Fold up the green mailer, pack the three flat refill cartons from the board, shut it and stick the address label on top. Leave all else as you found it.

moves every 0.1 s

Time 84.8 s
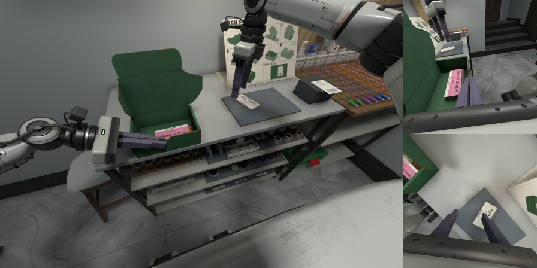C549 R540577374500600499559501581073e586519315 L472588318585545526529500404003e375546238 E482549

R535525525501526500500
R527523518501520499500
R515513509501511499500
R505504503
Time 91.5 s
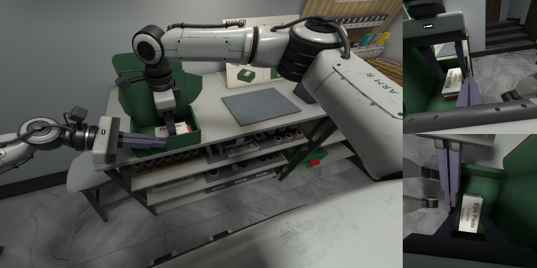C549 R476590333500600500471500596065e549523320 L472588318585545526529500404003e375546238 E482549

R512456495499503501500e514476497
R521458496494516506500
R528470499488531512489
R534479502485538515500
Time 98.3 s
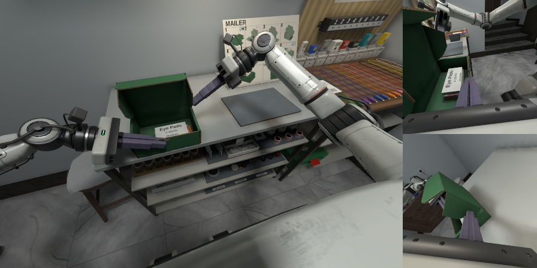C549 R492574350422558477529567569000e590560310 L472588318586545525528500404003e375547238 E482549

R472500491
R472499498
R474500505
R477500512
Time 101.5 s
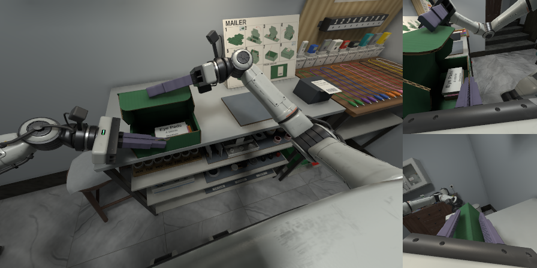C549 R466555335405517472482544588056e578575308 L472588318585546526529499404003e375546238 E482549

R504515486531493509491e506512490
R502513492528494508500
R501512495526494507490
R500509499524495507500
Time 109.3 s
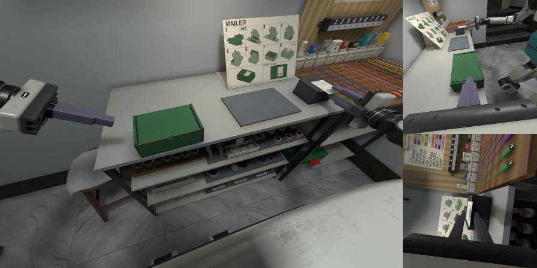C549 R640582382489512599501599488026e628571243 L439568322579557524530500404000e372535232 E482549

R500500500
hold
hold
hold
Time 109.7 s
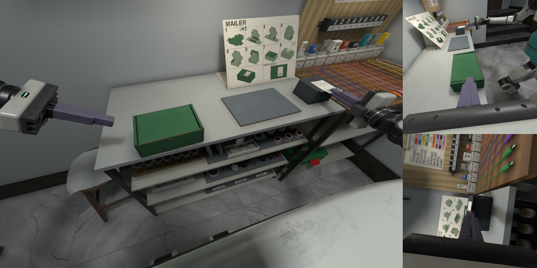C549 R640581382489511599502599489000e628571243 L439568322579557524530500404000e372535232 E482549

hold
R501493496
R498483493
R481472497
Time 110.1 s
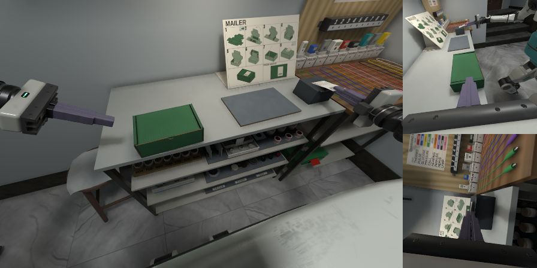C549 R639576380489512599501599488000e629569241 L439568322579557524530500404000e372535232 E482549

R461471504
R447478506505499502500
R441488503509497503500
R442494501512497504500
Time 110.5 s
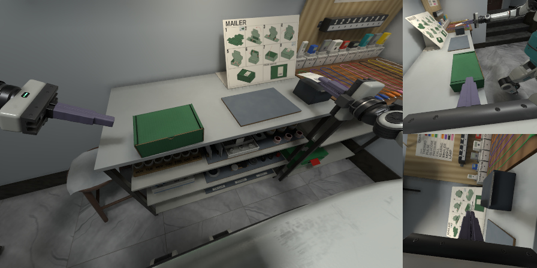C549 R616568382487503599499600497000e633559240 L439568322579557524530500404000e372535232 E482549

R442496500513497504500
R441497498513497505500e470557504
R440498495512496504500e461560503
R440499492510496503500e461551502
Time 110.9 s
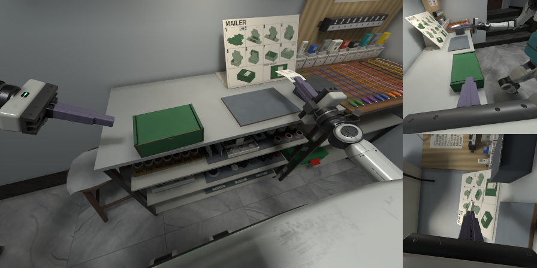C549 R591567381483484597492599515000e622581242 L439568322578557524530500404000e372535232 E482549

R441499490508497502500e469535502
R442499487504498501500e492509505
R443499484500498500500e509491511
R445501482498498498500
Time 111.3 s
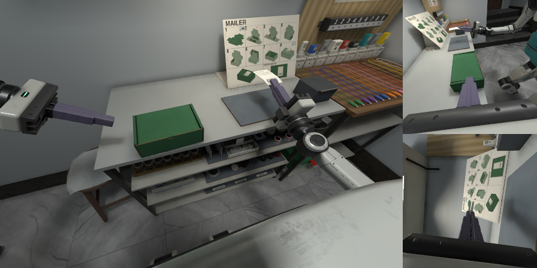C549 R566567375481479596491598519000e617587245 L439568322579557524530500404000e372535232 E482549

R446501480
R446501479499499498500
R446500479
R446500479498499498500
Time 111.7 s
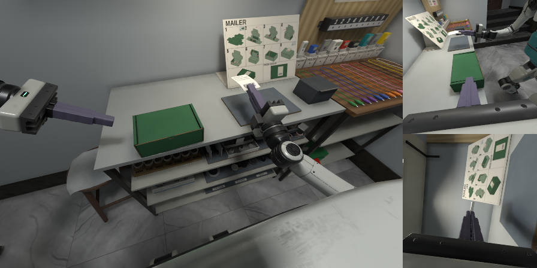C549 R542567366480481596493598518000e614590252 L439568322579557524530500404000e372535232 E482549

R445500479497499498500
R445500480495500498500
R446500481493501497500
R446500481491501496500
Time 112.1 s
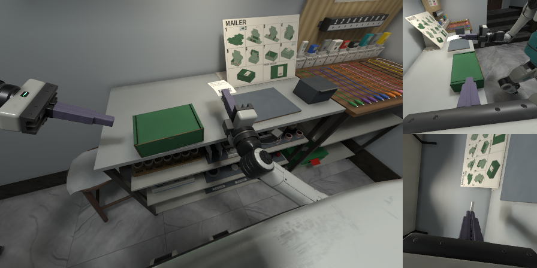C549 R519567357481490598497600509000e597600259 L439568322578557524530500404000e372535232 E482549

R446500480490500496500
R447501478490500497500
R448504475490501497500 L502500502
R451507470491501496500 L511501509
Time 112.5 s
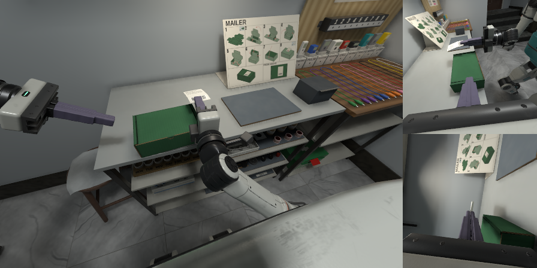C549 R496568346483506598502600494000e569608264 L440568323579557524530500404000e372535232 E482549

R455509465491501496500 L522502518
R460511464491501497500e454498497 L529503522
R466511466491501497500e466493511 L529503522501499501500
R479508478494501498500e480493514 L528502522
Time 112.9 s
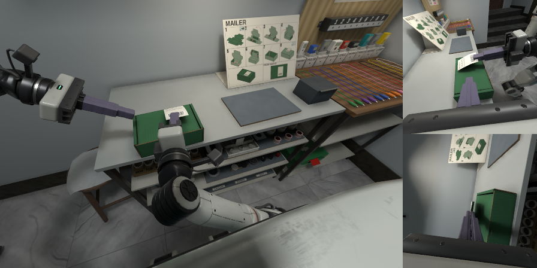C549 R479572331485519597507598482000e549608263 L452569332578557524530500405000e376535242 E482549

R491504490e491496510 L528502522500499500500
R498502498e498498506 L528502522
R499501500 L528502522500498500500
L528502522
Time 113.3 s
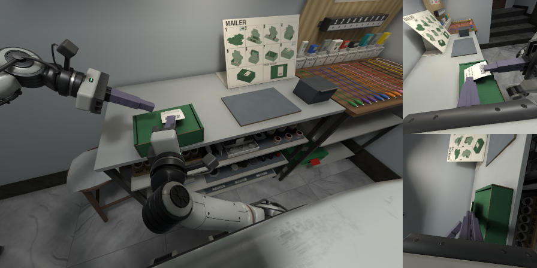C549 R478573330485520597507598481000e546607266 L464570341578558525531499405000e383535253 E482549

L526502520
L516501512
L505500504
hold
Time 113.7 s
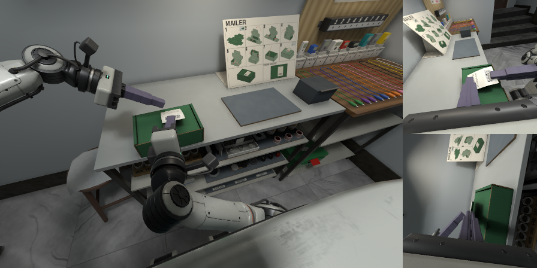C549 R478573330485520597507598481000e546607266 L470571346578558526532500405000e388535259 E482549

hold
R500506500 L509506503
R500512499 L516512506
R501514500 L513516505
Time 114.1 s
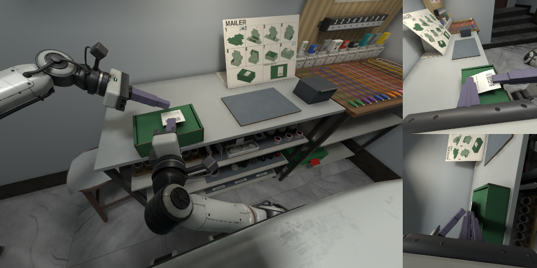C549 R478576330485520597507598481000e548608265 L474574347578558526532500405000e390536261 E482549

R501512500 L504515502
R500507500 L500513500
L500511499
L500509500
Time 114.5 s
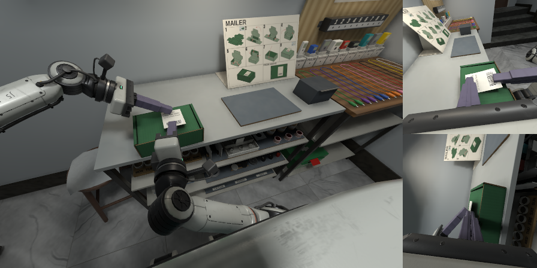C549 R478579330485520597507598481000e550608264 L474580347578557526532500405000e390539262 E482549

R500500500499500500510 L500507500
R500499500500500500509
R500497500500500500500 L500505499
hold
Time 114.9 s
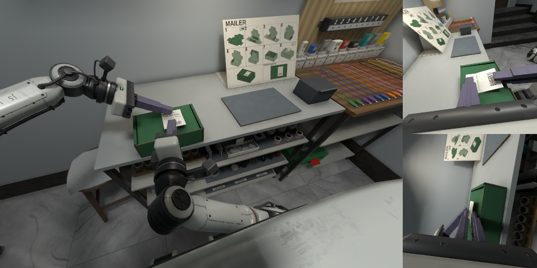C549 R478578330485520597507598480009e550608265 L474580348578557526532500405000e390540262 E482549

hold
hold
R500500498e500499503
R504498488e502498509
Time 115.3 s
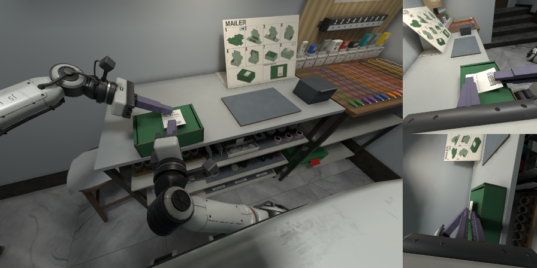C549 R478578329485520597507598480009e549608265 L474580348578557526532500405000e390540262 E482549

R508494481500500500531e503497513 L500505498
R512485492e501499503 L502505490
R515477509e497499500 L505505481
R516474517 L507505477
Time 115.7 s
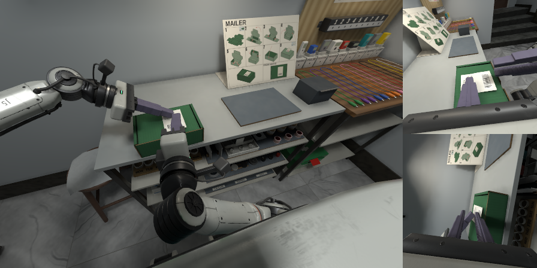C549 R484571328485521597507598480039e550607268 L476580343578557527532500405000e388539259 E482549

R516472518 L508505477
R516472518e493495510 L508506476499500501500e490494489
R515475517e489498501 L507506476e491494489
R509485510e491500496 L507505476e492495490
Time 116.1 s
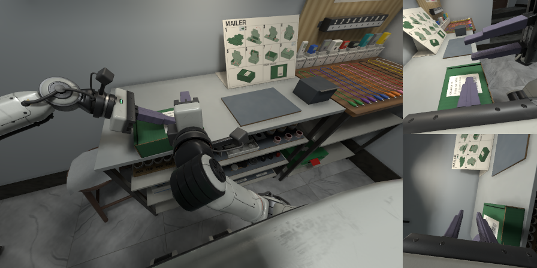C549 R491559335485521597507598480040e547605271 L479580333578557527533501405000e384537254 E482549

R503495504 L507505478e494496492
L504505486
L502504494
R500501500
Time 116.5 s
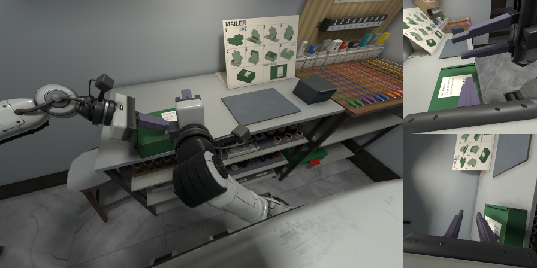C549 R491559336485520597507598480040e546606270 L481581328578557527532500405000e382537252 E482549

hold
R500499500500500500540 L499502499
R502495501 L499493500
R504491503 L496482500
R505489503 L482472498
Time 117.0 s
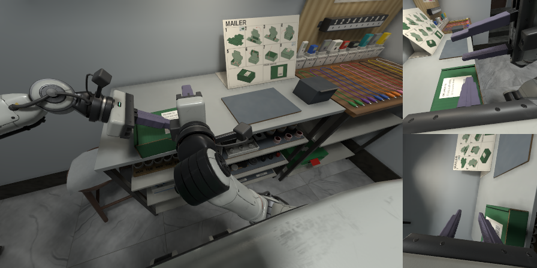C549 R492557336485521597507598480063e545605271 L480577328578557526532500405000e381535251 E482549

R505488503 L465472495500500500540
R504488503e490498502 L454478494500500500540
R505489503e488499498 L450485493500500500540
R505488503e488498497 L448489493500500500540
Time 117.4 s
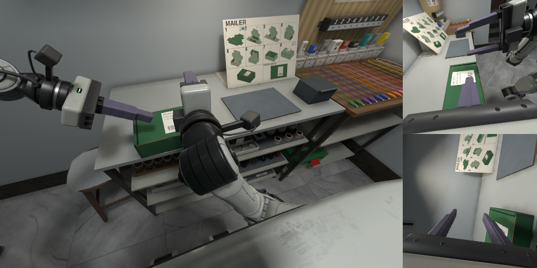C549 R494552337485521597507598480080e541604272 L462567326577557527533500406008e375533241 E482549

R505488503e489497498 L448491493500501500540
R505489503e490496501 L448491493500501500540
R505490503 L451492493499500500532
R503493501 L470495496
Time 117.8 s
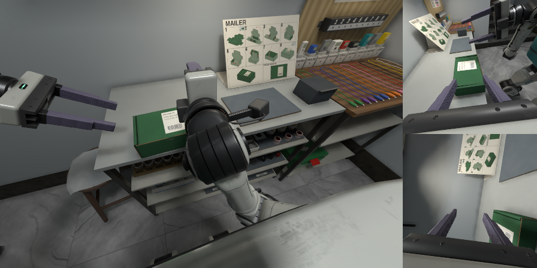C549 R496547339485521597507598480080e537602272 L440563322578557527532500405080e372533231 E482549

L490499499
hold
hold
hold
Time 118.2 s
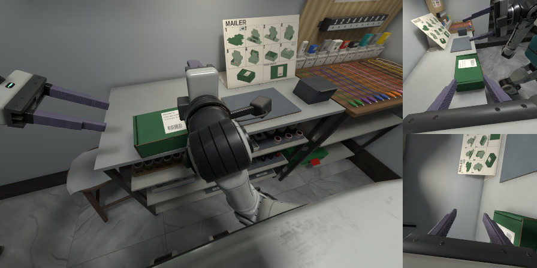C549 R496547339485520597507598480080e536602273 L437563322577557526532500405080e371533231 E482549

hold
hold
hold
hold
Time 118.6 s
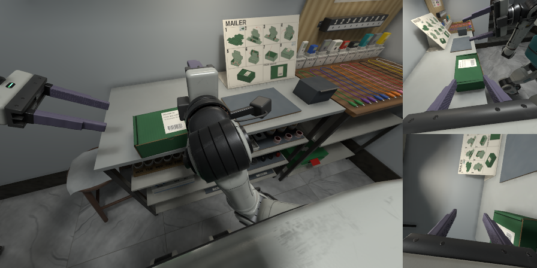C549 R496547339485520597507598480080e536602273 L437563322577558526532500405080e371533231 E482549

hold
hold
hold
hold
